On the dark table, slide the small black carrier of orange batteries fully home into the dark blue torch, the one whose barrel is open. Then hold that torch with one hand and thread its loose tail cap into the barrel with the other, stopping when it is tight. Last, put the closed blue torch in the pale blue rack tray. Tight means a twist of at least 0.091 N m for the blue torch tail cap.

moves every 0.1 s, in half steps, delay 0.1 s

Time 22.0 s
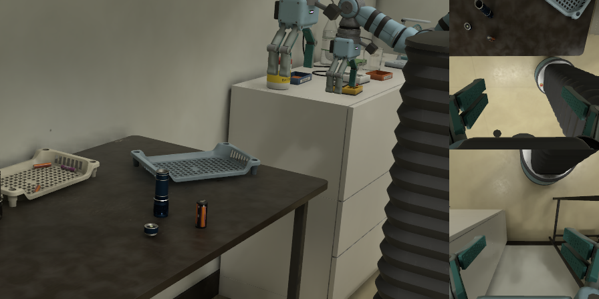C516 R591598767500600500446500416120e640559736 L538560619500600500554500584120e570471579

hold
L497498499
L483494491501498506500
L460488479504494514500
L435484464505490520500
L417482448504484528500
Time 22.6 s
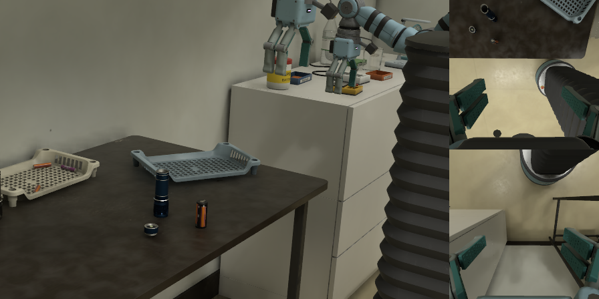C516 R591598767500600500446500416120e640559736 L534559617496600501552501585120e571474575

L405482435505476532500
L405492428504470530500
Re501500502 L411506426503464526500e511628475
L424524436504460519500e500644496
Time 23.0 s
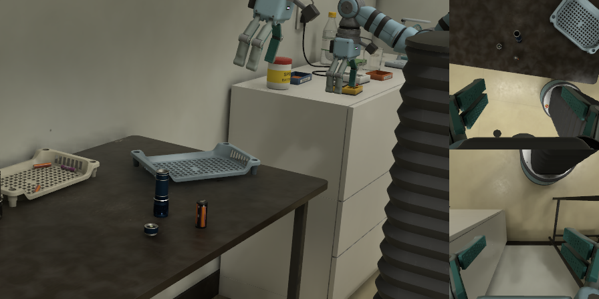C516 R591598766500600500446500416120e640559736 L516556605477597504538506592120e576492565

L441540458504460511500
L456552484504462502500
L470554508502468496500
L483548526502476492500
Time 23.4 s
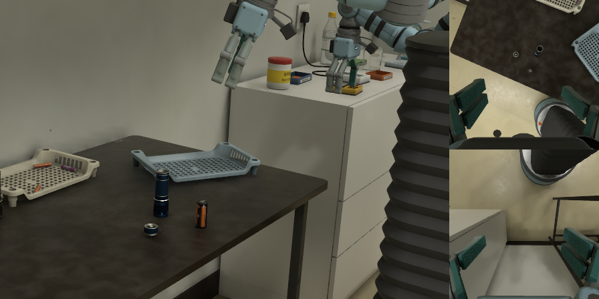C516 R591597766500600500446500416120e640559736 L504563595470595501512502599120e574520568

L491538533500482493500
L496526530501488495500
L499512519501494497500
hold
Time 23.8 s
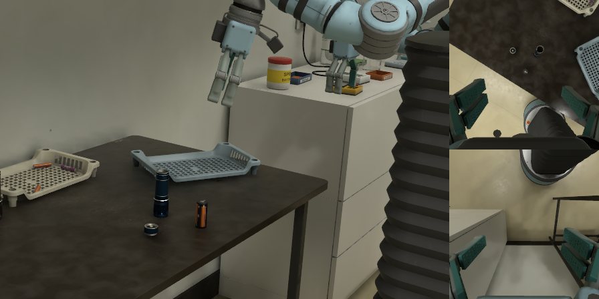C516 R591598767500600500446500416120e640559736 L501571601475597500499500600120e569533580

hold
hold
R500502500 L500502500
R501510502e500510500 L500510500e500510500
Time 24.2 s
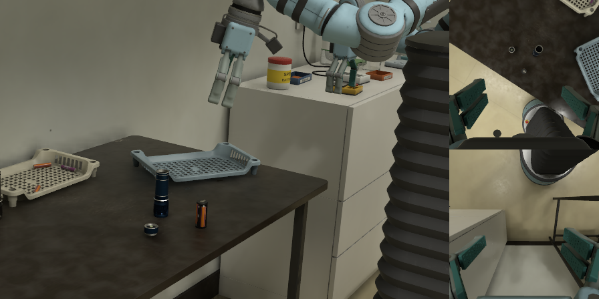C516 R591598766500600500446500416120e640559736 L501571602476597500498500600120e569534582

R500522500e500524500 L500522500e498524501
R502536499e500540500 L500536500e498540501
R500548500e500548500 L500548500e500548500
R500556500e502550499 L500556500e503552501
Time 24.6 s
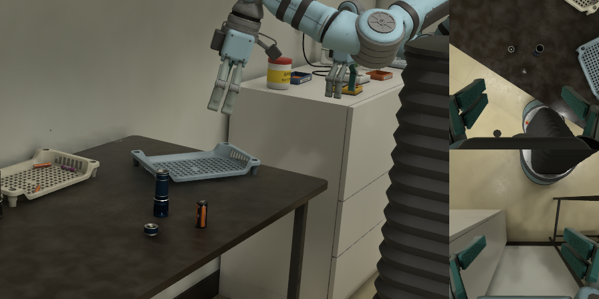C516 R591602766500600500446500416120e640563736 L501576602476597500498500600120e569538582

R500556500e502548499 L500556500e503550501
R500548500e502544499 L500546500e500546500
R500542500e500544500 L502542499e500544500
R500540500e500544500 L502540499e500544500
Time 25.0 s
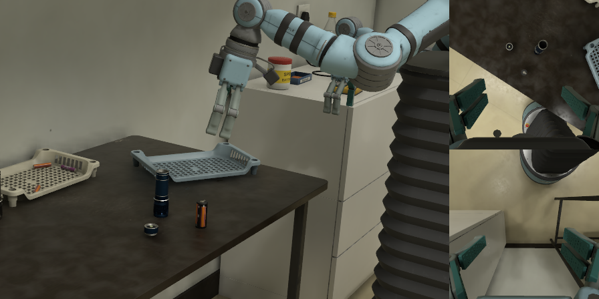C516 R591613766500600500446500416120e640573735 L501587602476597500498500600120e569548582

R500540500e500544500 L500540500e498544501
R500544500e500544500 L501542502e498544501
R501544502e500544500 L501542502e500544500
R501544502e500544500 L500544500e500544500
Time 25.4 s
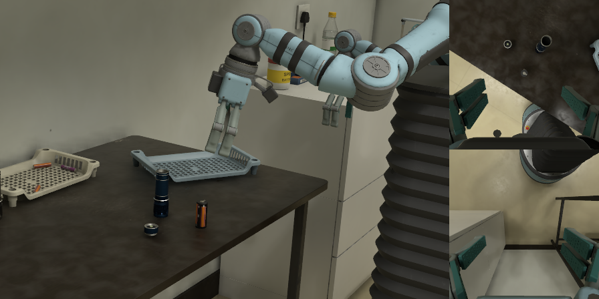C516 R591622766500600500446500416120e640582735 L501596602476597500498500600120e569557582

R500542500e500544500 L500542500e498544501
R502542499e500544500 L502542499e500544500
R500536500e498542501 L500536500e498540501
R500524500e497536502 L500526500e497534502
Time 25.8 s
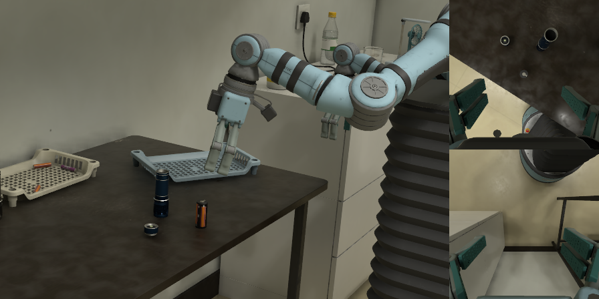C516 R591631766500600500446500416120e640591735 L501605602476597500498500600120e569567582

R500512500
hold
hold
hold
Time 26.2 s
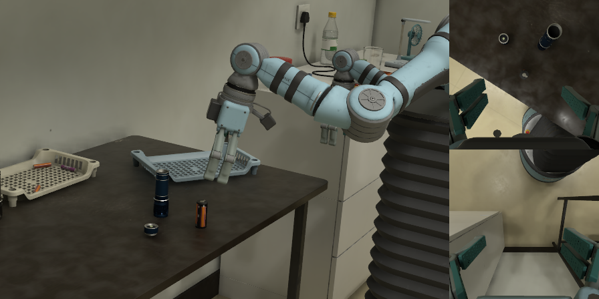C516 R591634767500600500446500416120e639596736 L501608602476597500498500600120e568571582

hold
L498510501500500500460
L496518500500500500460
L493532500500500500460
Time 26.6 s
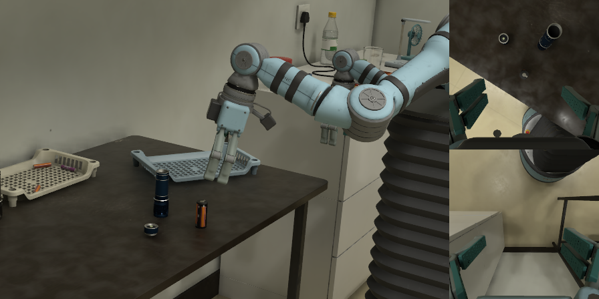C516 R591634767500600500446500416120e639596736 L501609602476597500498500600120e569571582

L490542499500500500460
L488546500500500500460
L488542500498498501475
L491534501
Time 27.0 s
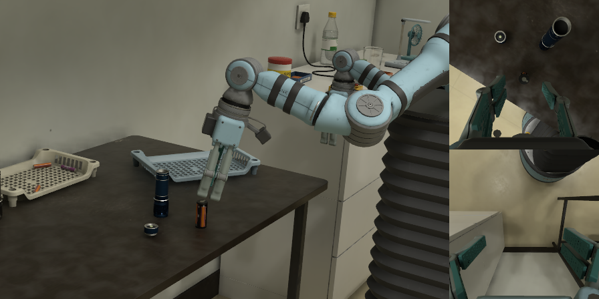C516 R591634766500600500446500416120e639596736 L499617601476597500499499600055e569574585

L494526501
L498518501
L497512499
hold
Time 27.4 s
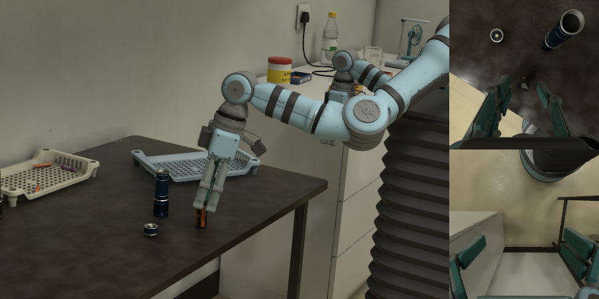C516 R591634767500600500446500416120e640596736 L497623602476597499498500600048e569577587

hold
hold
L500500500500500500468
hold
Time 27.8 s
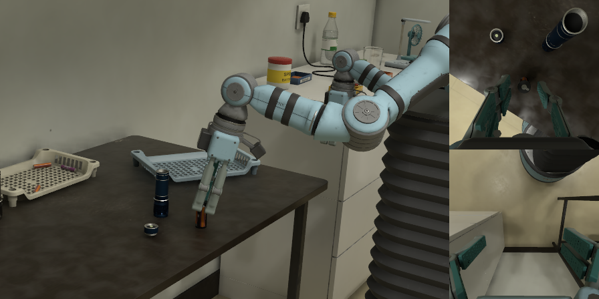C516 R591634767500600500446500416120e639596736 L497623602476597499498500600048e569577588

hold
hold
hold
hold
L503500501500500500492
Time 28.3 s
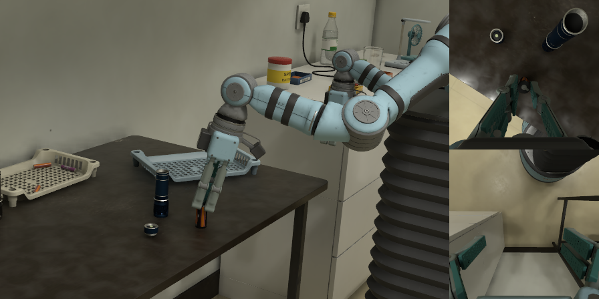C516 R591634766500600500446500416120e639596736 L497623601476597499498500600021e569577588

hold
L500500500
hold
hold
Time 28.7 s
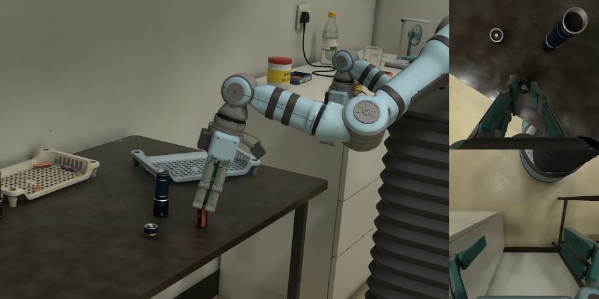C516 R591634767500600500446500416120e639596736 L497623602476597499498500600021e569577588

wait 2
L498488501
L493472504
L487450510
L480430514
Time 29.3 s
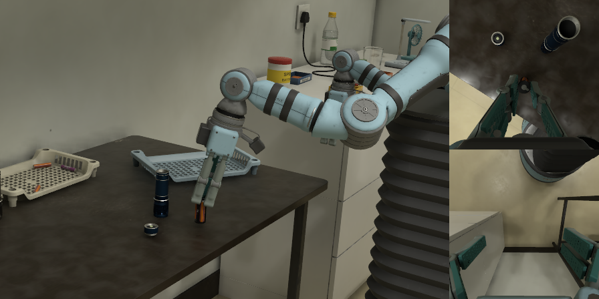C516 R591634766500600500446500416120e639596736 L496620602476597499498500600022e568576588

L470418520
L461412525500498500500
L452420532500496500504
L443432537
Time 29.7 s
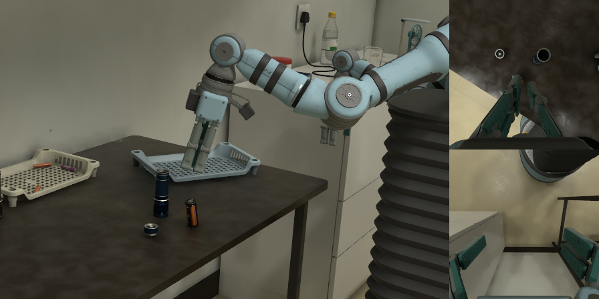C516 R591634766500600500446500416120e639596736 L489603606476597500497499600013e560570596

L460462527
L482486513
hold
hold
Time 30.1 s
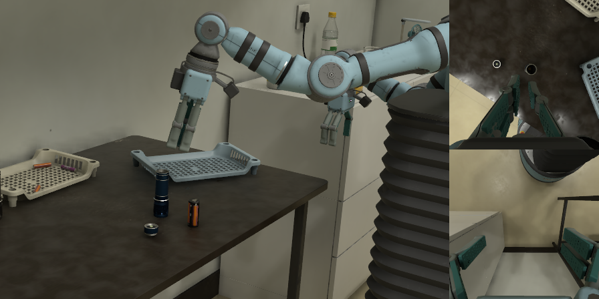C516 R591635767500600500446500416120e640596736 L483596611477597499496500600016e553561608

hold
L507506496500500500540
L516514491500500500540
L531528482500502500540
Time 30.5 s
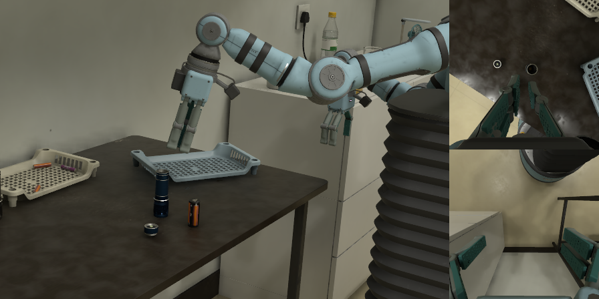C516 R591635767500600500446500416120e639596736 L484597610476597499496500600018e553562607

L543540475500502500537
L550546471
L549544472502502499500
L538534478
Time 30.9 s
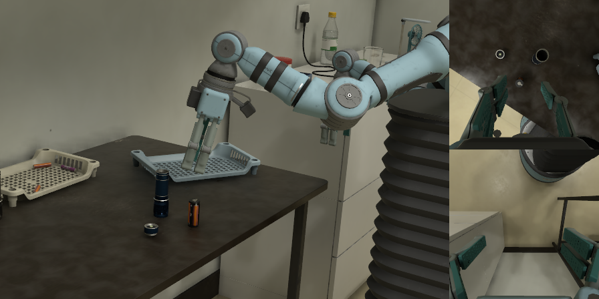C516 R591634766500600500446500416120e639596736 L492605605475597499497500600060e560570596

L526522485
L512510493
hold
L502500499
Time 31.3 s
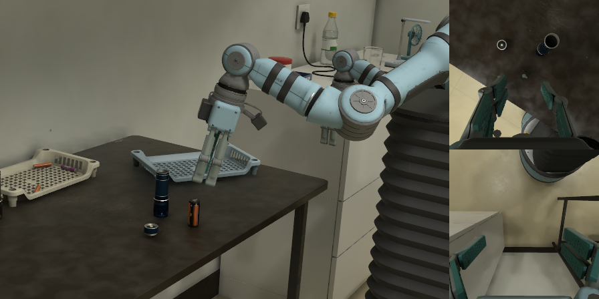C516 R591634767500600500446500416120e640596736 L496609603475597500498500600060e565572587

hold
L500500500500502500488
L498506501
L498516501
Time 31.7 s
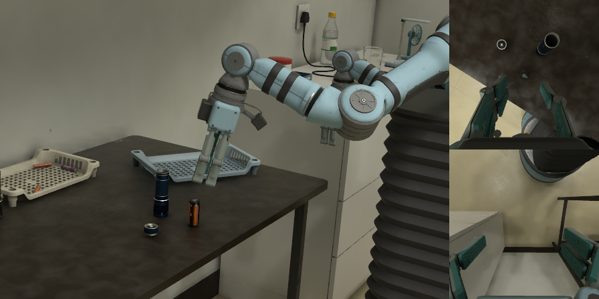C516 R591634766500600500446500416120e639596736 L496609603476597500498500600051e565572587

L495530499
L490540499
L491544501
L491540501
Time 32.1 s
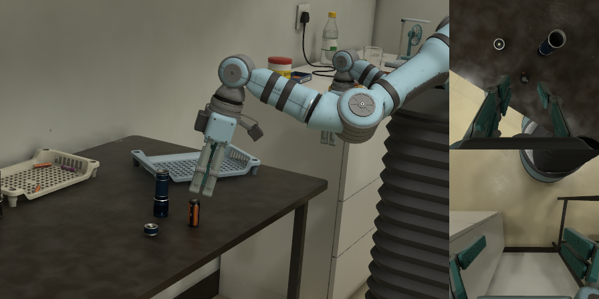C516 R591634766500600500446500416120e639596736 L495616603476597500499499600048e566574589

L493532500
L496524500
L498516501
L498510501
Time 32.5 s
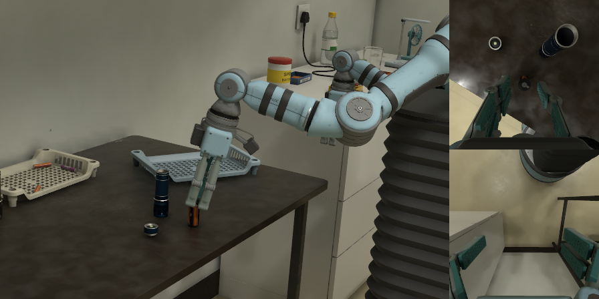C516 R591634767500600500446500416120e639596736 L494622603476597500499500600048e566576591

hold
hold
L500500500500500500467
hold
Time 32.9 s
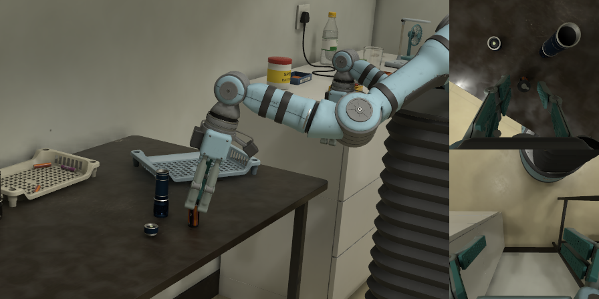C516 R591634767500600500446500416120e639596736 L493623603476597500499500600048e566577592

hold
hold
hold
hold
L500498500500500500492
